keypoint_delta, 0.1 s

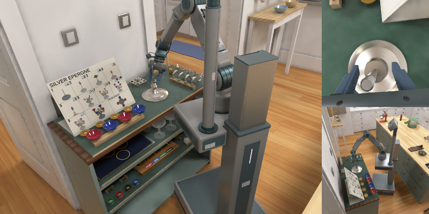R -93 725 1379, -31 90 -32, -71 1 71, 60. Base. Camera 839, -4 55 83, 100 7 0

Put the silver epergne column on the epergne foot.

R500497500
